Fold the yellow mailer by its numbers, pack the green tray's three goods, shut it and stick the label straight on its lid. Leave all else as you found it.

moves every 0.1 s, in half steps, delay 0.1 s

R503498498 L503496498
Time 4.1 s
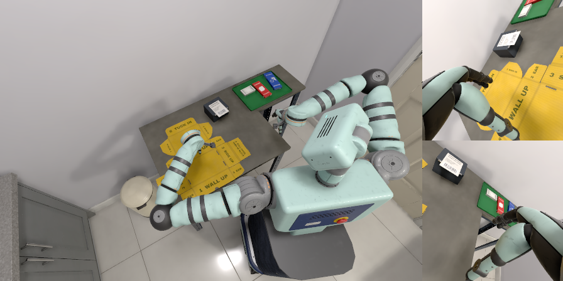C558 R570711401500600500488500599081t513490603i518589604m503590605e642646395 L474716379500600500512500401081t513510603i518411604m503411605e450686288

B498503503
B492509509
B484518518
B475526526
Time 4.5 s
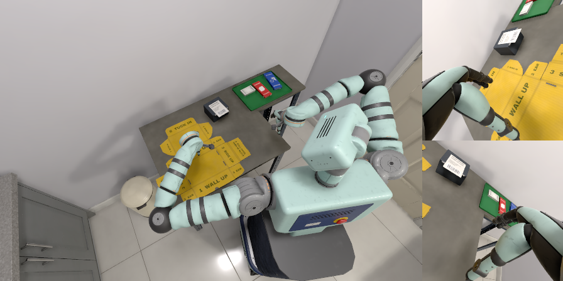C558 R567712399500600499486501599081t513490603i518589604m503590605e640646394 L471716376500600499514499401081t513510603i518411604m503411605e449686285

L491498487 B468533534
B463539540
R497496495 B459543544
B456545546
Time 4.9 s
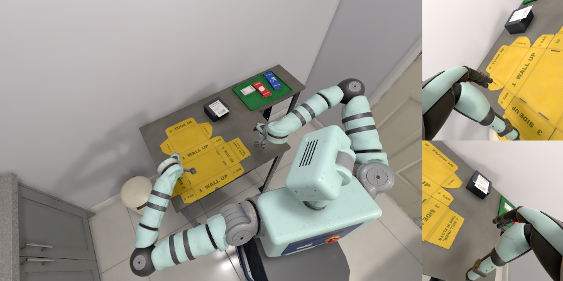C558 R542711378500600500475500597081t513490603i518589604m503590605e618645384 L450716345501600500525500403081t513510603i518411604m503411605e439686256

B456546547
B457545547
B459542544
B463538539
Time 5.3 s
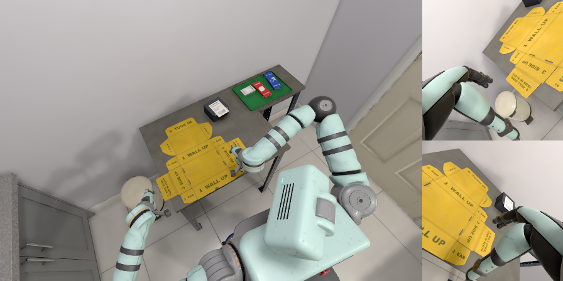C558 R514711349500600500461500592081t513490603i518589604m503590605e589646366 L428716303501600500539500408081t513510603i518411604m503411605e430686214

B469532533
B477525526
B485517517
B492508508
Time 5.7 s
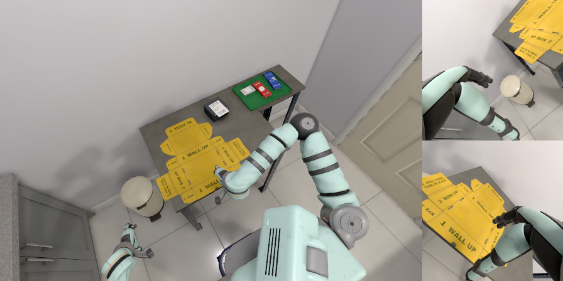C558 R500711329500600500454500589081t513490603i518589604m503590605e570646351 L418716275501600500546500411081t513510603i518411604m503411605e427685183

hold
hold
hold
hold
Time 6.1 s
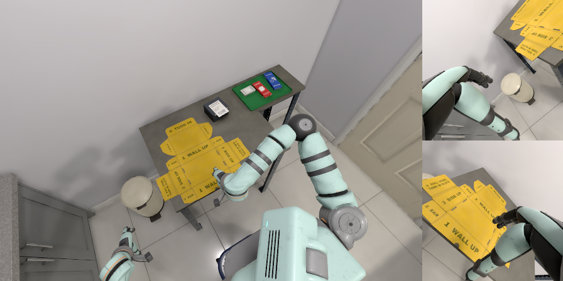C558 R498712327500600500452500588081t513490603i518589604m503590605e568646348 L417716272500600500548500412081t513510603i518411604m503411605e427685179

hold
hold
hold
hold
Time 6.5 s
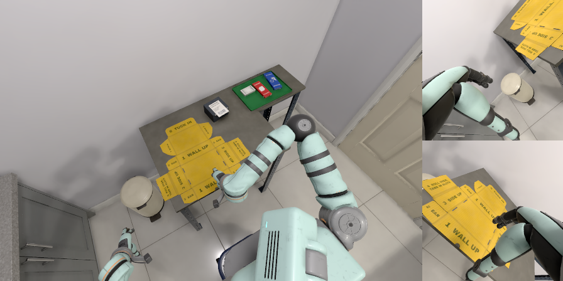C558 R498711326500600500452500588081t513490603i518589604m503590605e567646348 L416716271501600500548500412081t513510603i518411604m503411605e427686178

E496499
E477494
E446486
E412477
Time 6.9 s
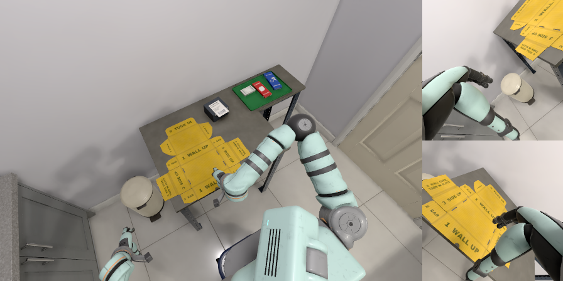C558 R498711327500600500452500588081t513490603i518589604m503590605e567646348 L417716272501600500548500412081t513510603i518411604m503411605e427686178

E387470
E376467
E382469
E405475
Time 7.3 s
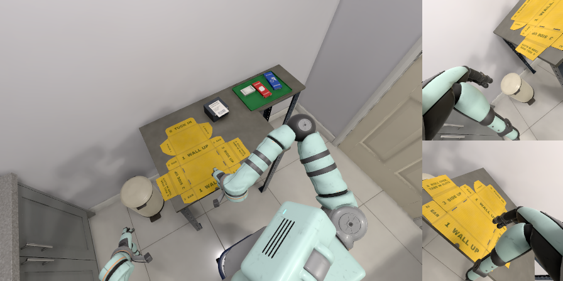C558 R498711326500600500452500588081t513490603i518589604m503590605e567646348 L417716272501600500548500412081t513510603i518411604m503411605e427686178

E440485
hold
hold
hold
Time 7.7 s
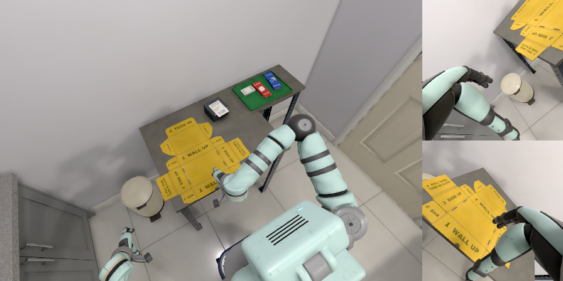C558 R498711326500600500452500588081t513490603i518589604m503590605e567646348 L417716272501600500548500412081t513510603i518411604m503411605e427686178

hold
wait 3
R502498497497500501500
R503502490493502501500
R507508483484502500500e506508506
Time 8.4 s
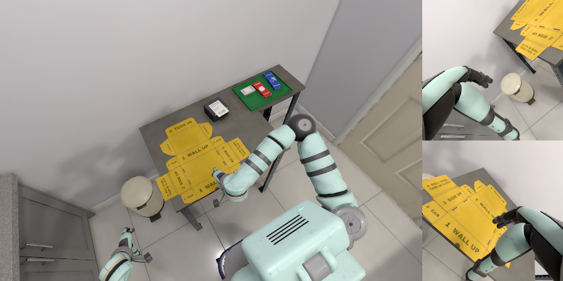C558 R498711326500600500452500588081t513490603i518589604m503590605e567646348 L417716272501600500548500412081t513510603i518411604m503411605e427686178

R508514473474504502500e509516509
R509516464465506501500e513526514
R508516452453510502500e513526514
R507510442443514503500e520534518
